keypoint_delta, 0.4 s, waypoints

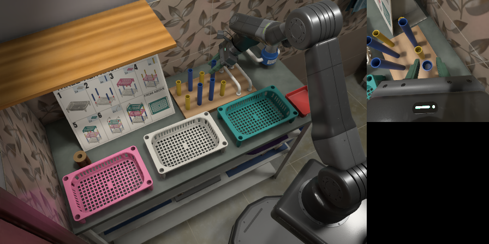R 98 887 862, -63 78 -1, -1 0 100, 41. Camera 1000, -2 83 55, 100 2 0

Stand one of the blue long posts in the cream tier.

R499504500499501540500500460
